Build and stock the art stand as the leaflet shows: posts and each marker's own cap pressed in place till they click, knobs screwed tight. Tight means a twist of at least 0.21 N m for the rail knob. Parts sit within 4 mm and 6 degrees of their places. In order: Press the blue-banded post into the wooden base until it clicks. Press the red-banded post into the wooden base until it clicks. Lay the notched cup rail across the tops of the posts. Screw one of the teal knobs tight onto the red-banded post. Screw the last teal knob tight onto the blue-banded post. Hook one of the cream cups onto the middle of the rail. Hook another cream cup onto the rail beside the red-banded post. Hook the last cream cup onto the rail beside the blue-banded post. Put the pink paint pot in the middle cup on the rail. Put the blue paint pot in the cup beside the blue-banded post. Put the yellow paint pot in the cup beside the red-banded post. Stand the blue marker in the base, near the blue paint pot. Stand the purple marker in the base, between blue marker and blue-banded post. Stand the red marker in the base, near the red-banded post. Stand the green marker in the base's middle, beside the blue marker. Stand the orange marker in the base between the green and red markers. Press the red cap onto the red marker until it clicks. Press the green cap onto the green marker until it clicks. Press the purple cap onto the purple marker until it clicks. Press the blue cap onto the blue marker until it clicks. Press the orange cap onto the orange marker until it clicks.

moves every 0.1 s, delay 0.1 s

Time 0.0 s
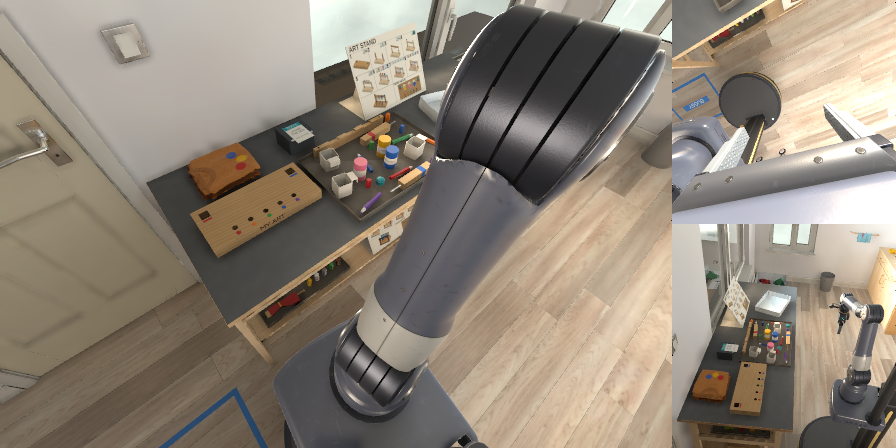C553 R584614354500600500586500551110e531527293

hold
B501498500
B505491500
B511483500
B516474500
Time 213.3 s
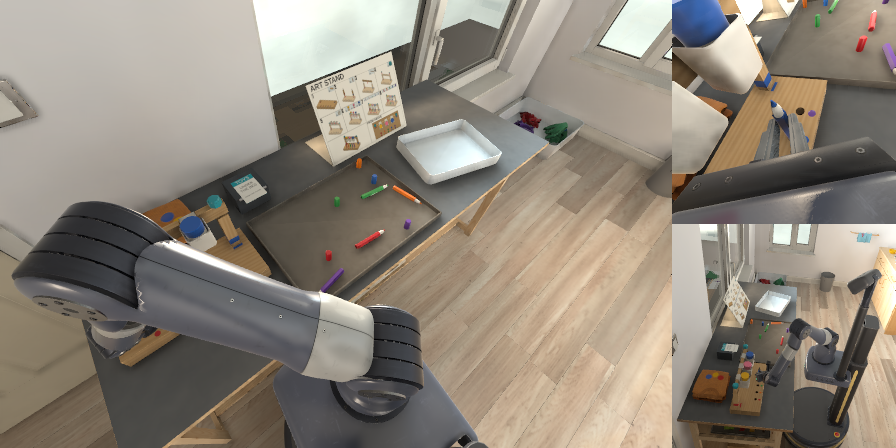C553 R418671335530558576593500463016e443563285

R501505500
R501505500
R501505500
R501505500
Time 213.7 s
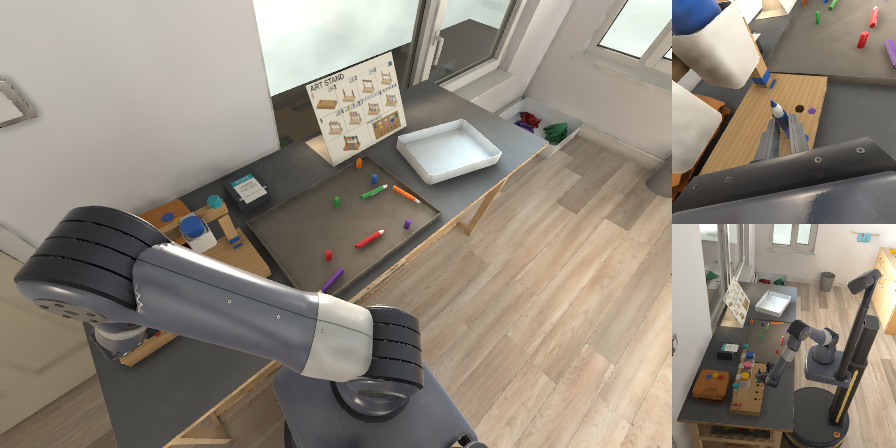C553 R418673335530558576593500463016e442565285

R501505500
R501505500
R501505500
R501505500
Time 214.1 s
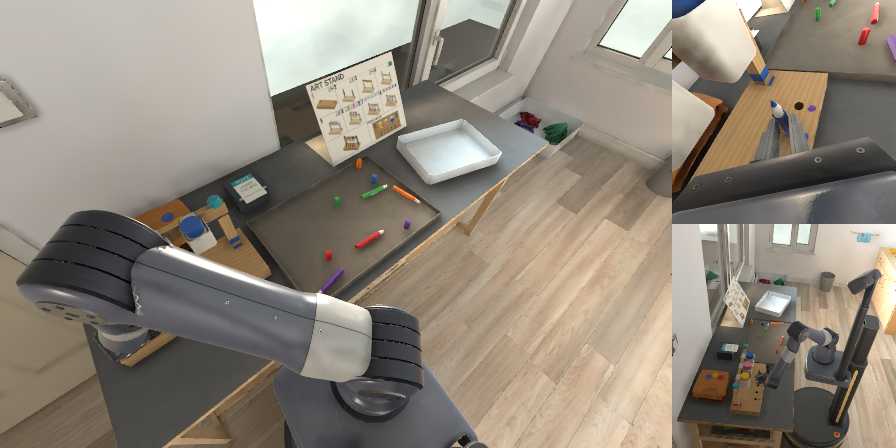C553 R418676335530558576593500463016e441566285

R501505500
R501499500
hold
hold
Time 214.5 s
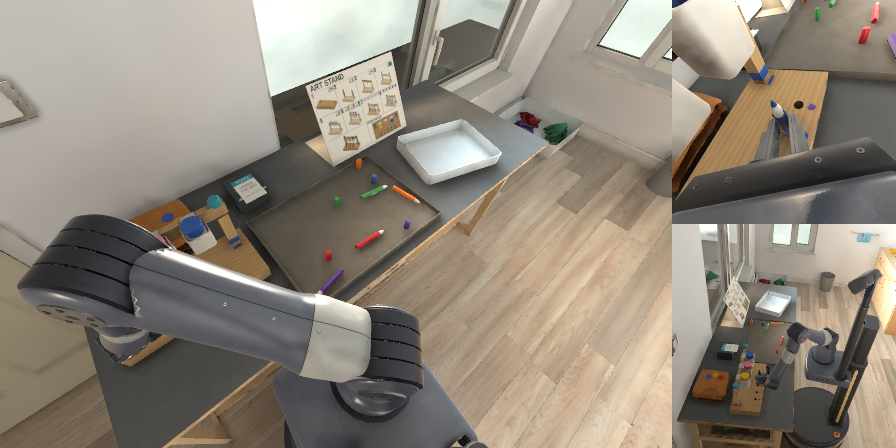C553 R418677334530558576593500463016e440567285

hold
hold
hold
R501499500500500500510
hold
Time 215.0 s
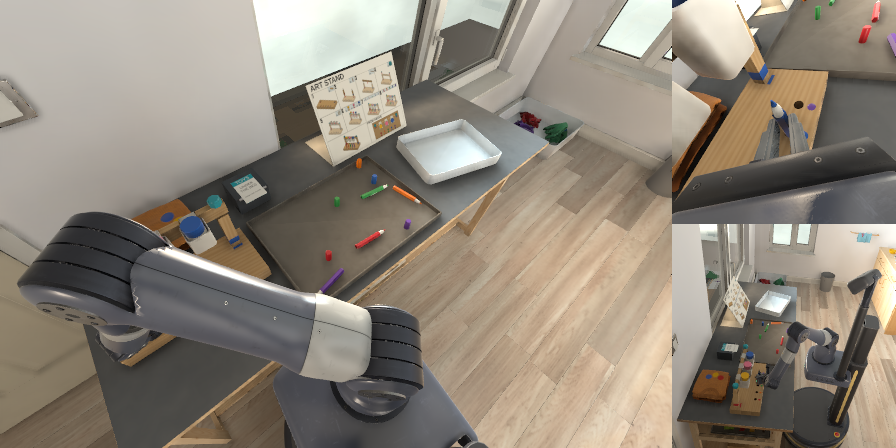C553 R418677335530558576593500463016e440567286

hold
hold
R500498498
R498494492
R495487484500499500500
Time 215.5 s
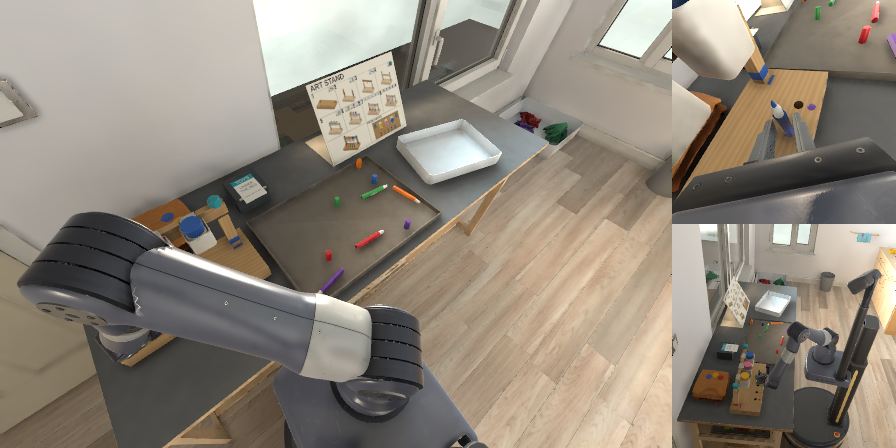C553 R418676334530558576593500463026e441567285

R493479474499497497500
R495472467498494493510
R502471467496490487500
R512473472494486482500
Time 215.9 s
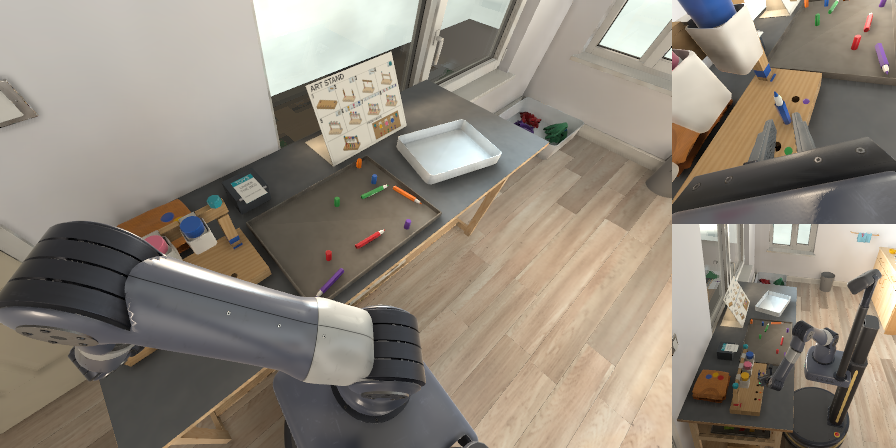C553 R415668324529558576595495468026e444562278

R524480482492483477500
R534485491490481472500
R542492501489480467500
R547497507487478464500
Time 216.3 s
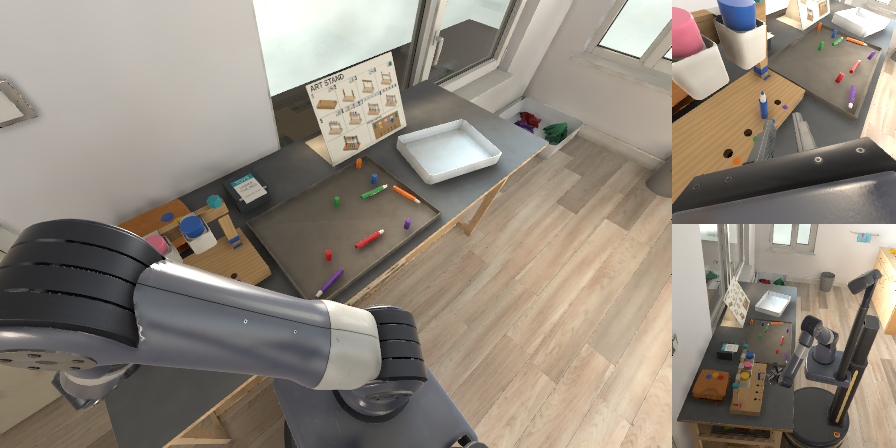C553 R424659316529557577592460495032e451553273

R548501511485477463500
R548504514484477464500
R546507516483477464500
R546509517482477464500
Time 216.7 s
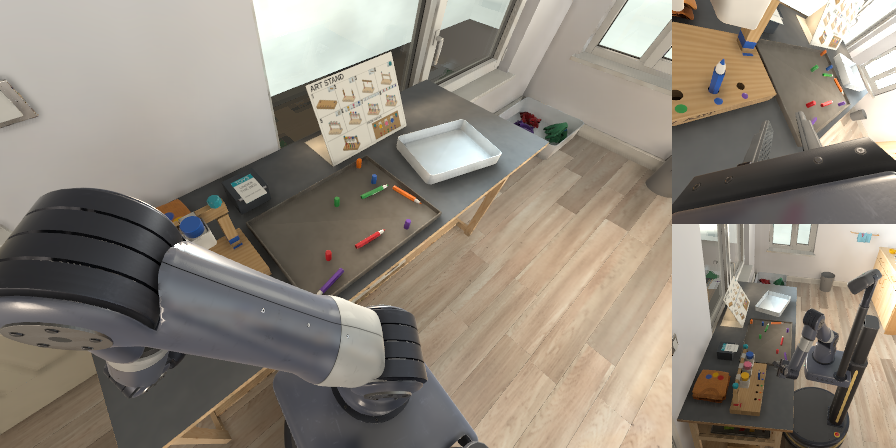C553 R444659320534556575554423534036e457547276

R544511518481478465500
R543512519480477465500
R543513519479477466500
R543515518478477467500
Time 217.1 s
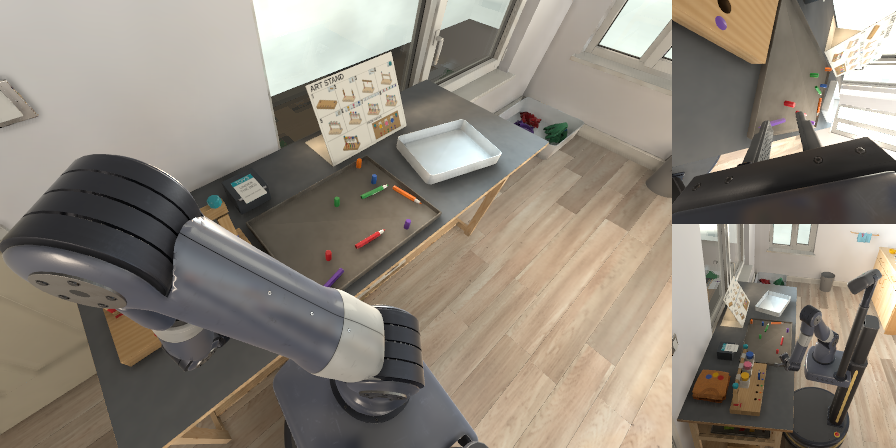C553 R464664327539558571493425565036e458546283

R542517519477477468500
R542518519476477469500
R541521519477481472500
R539524518480485477500
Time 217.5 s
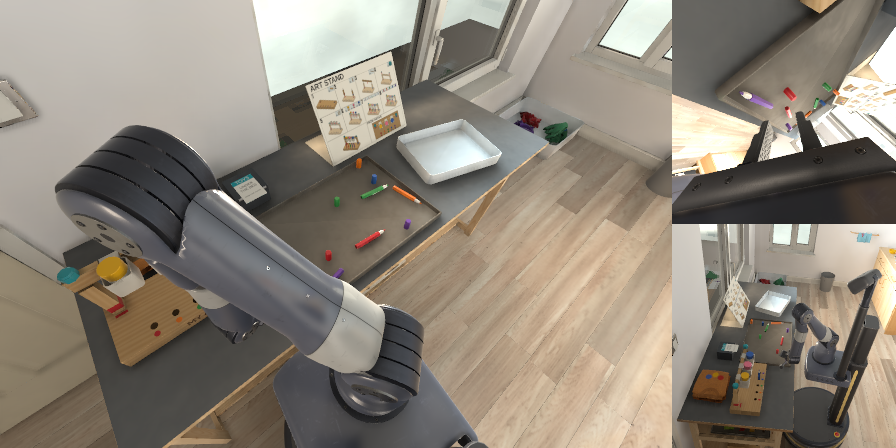C553 R482671335544562565440467573036e457550297

R532525515486490484500
R522522510492495492500
R511516506497498497500
R505510503
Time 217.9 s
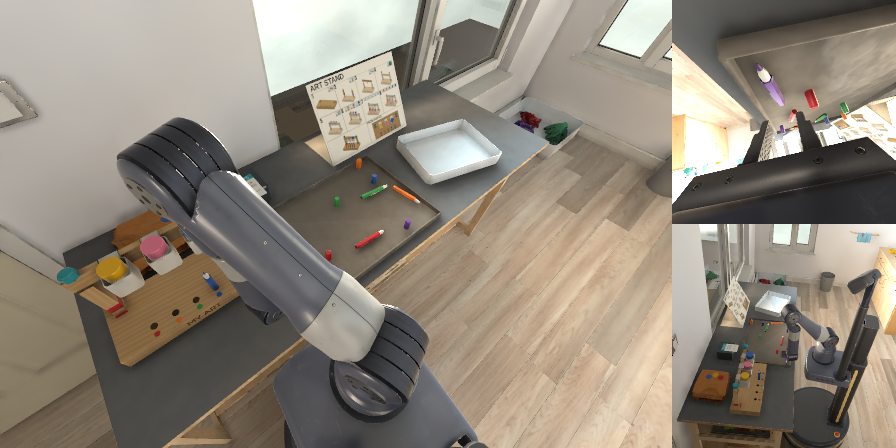C553 R495682341550564558425499566036e455560314

R502505500500500500500
hold
hold
R500500500500500500495
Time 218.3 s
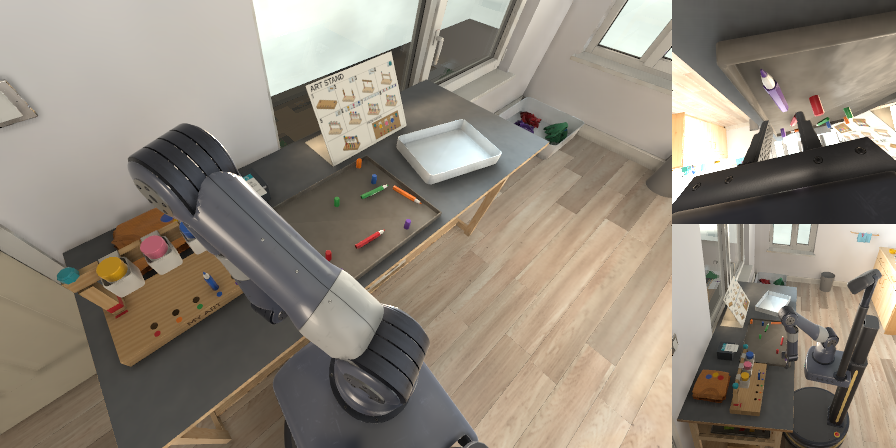C553 R497685342551564557425501566036e454563316

R500505500
R500511499501500501500
R500515499
R500516500500500500500
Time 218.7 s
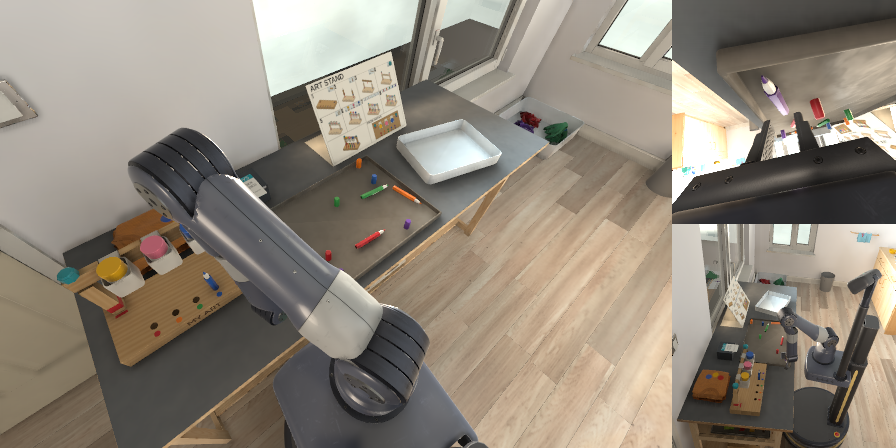C553 R496687342550564558425500566031e452566317

R500514500
R501510500
R501505500
hold
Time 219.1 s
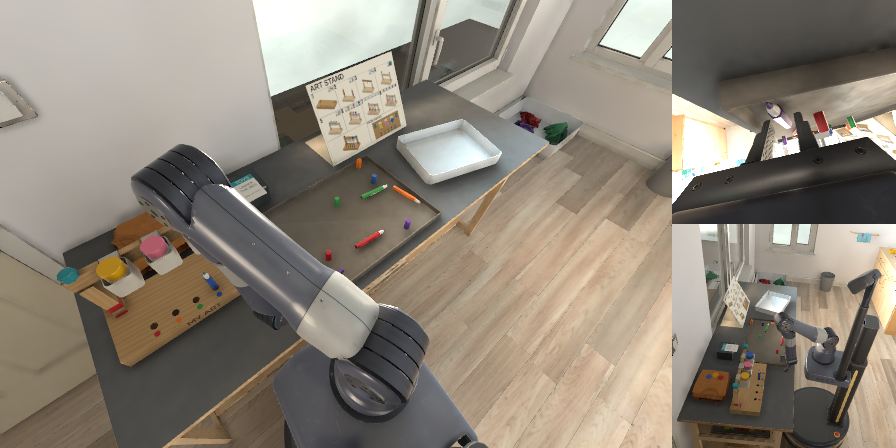C553 R496693342551564558425500566031e448573319

hold
R501500499500500500477
hold
R501499500
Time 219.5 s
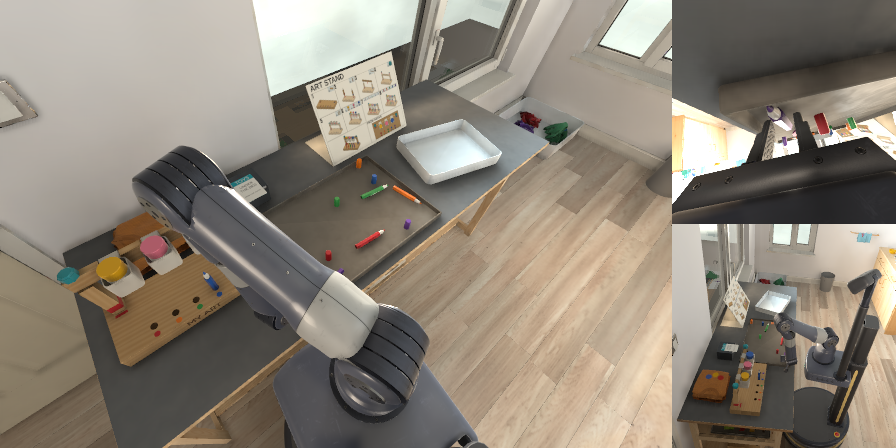C553 R496693342550564558425500566025e448574319

hold
hold
hold
R501493500
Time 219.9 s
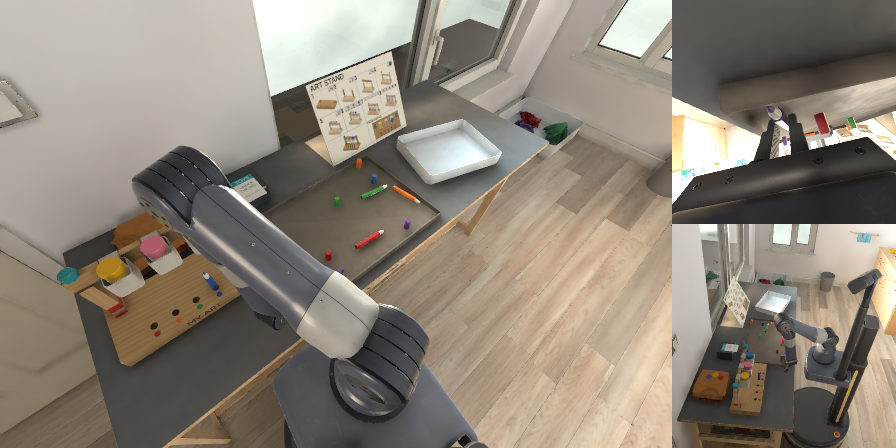C553 R496693342551564558425500566016e448574319

R500484500
R497477499499500503500
R494474498498500506500
R488476496497500512500
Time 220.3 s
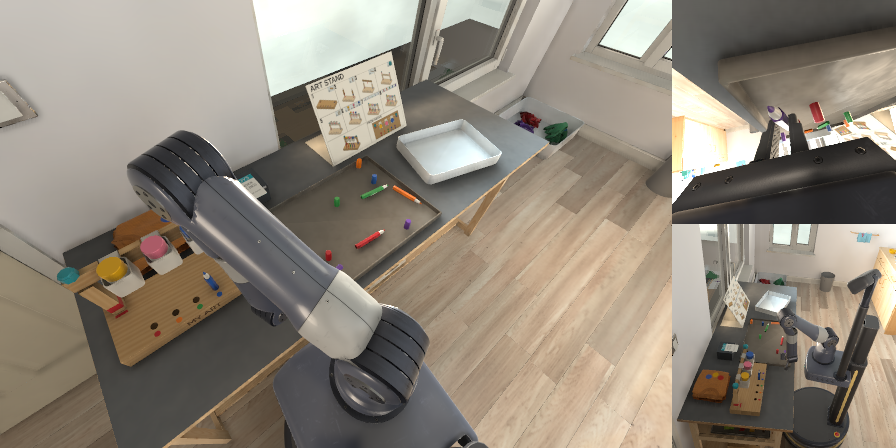C553 R495686341548566557425499566016e452566317

R483479495495500518500
R479483494492500522500
R476485493490499525500
R472487493488499527500
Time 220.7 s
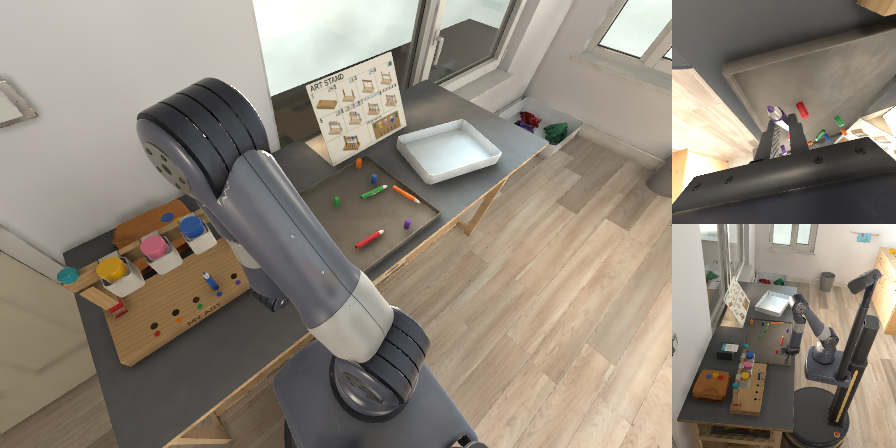C553 R487678339528582550427484566016e467547311

R469488493486499528500
R468489493485498527500
R469489494486497523500
R475491496489497517500
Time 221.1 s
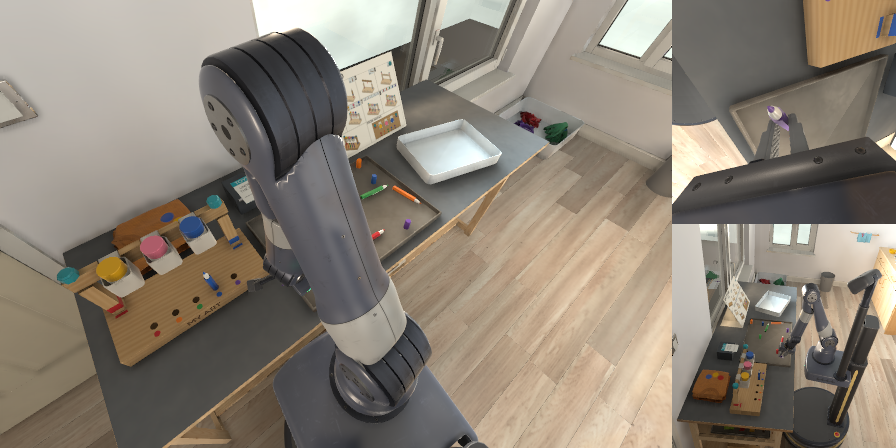C553 R473672336492594532435470570016e487534306

R485495497491498510500
R491498497492498506500
R491497498493498505500e505499502
R490496499494498505500
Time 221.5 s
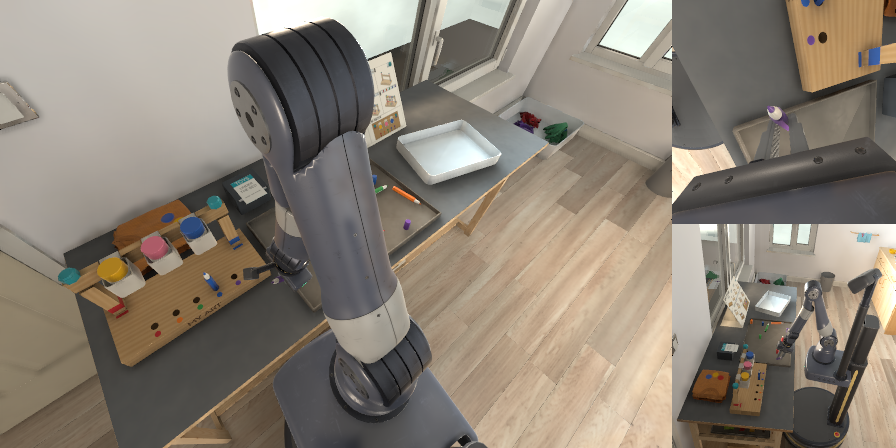C553 R467672334477595519437470572016e493533307

R487497498492498506500
R477494497486496509500
R469494497481493510500
R465494498479491510500
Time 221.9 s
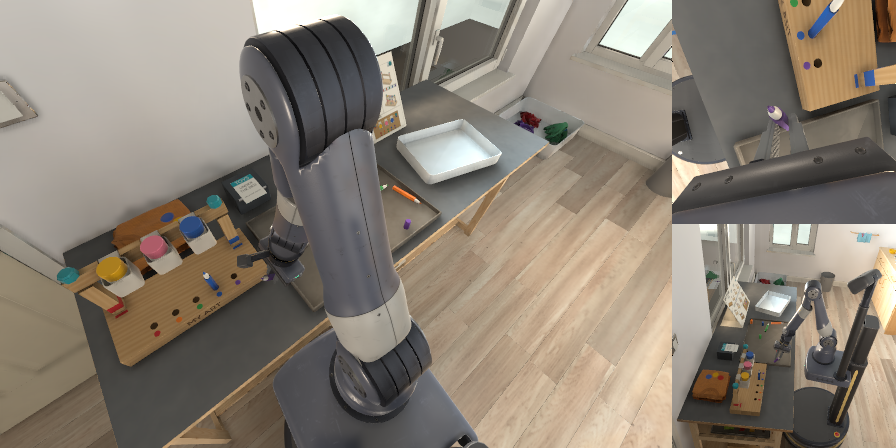C553 R459669333466594502437475573016e494533308

R463495500479490509500
R463497503479489507500
R465499507480488505500
R469502510482489504500
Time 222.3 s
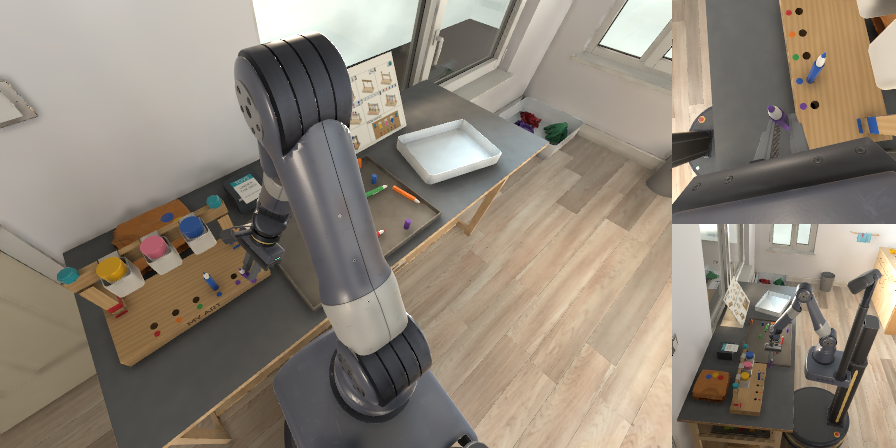C553 R443667334459585468428491568016e489539319

R474504512487492502500
R478506514491494501500
R482506514495496500500
R488506512
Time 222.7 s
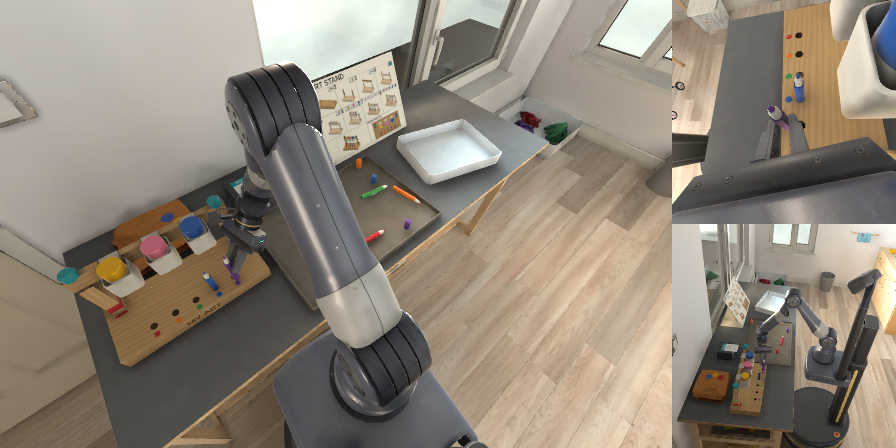C554 R432669340462577449420501560016e481551330

R493504508
R497501503500500501500
hold
hold
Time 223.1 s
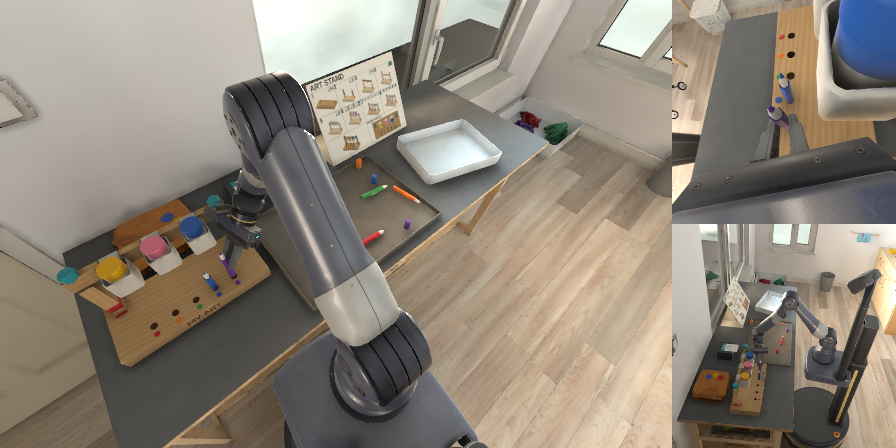C554 R429671343462576448419501559016e478555333

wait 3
R501500500
R501502500
R500503500499500500500
R500504500
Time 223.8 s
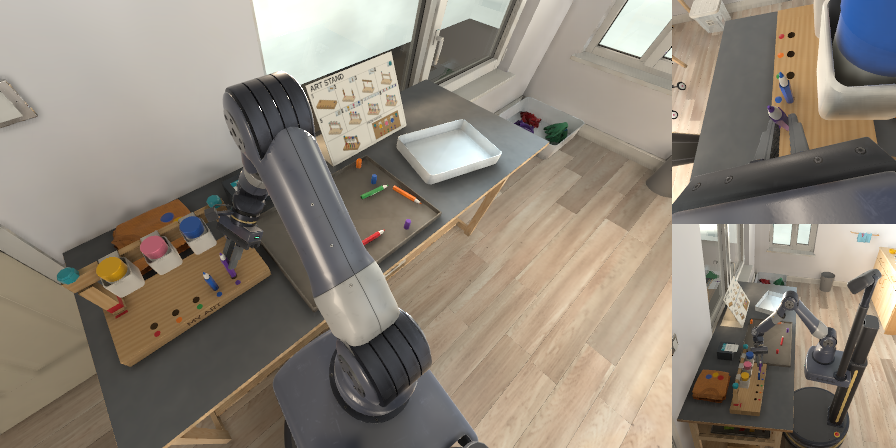C553 R429671343462576448419501559016e478556334

R501505500500500500500
R501505500
R501505499
R501505499
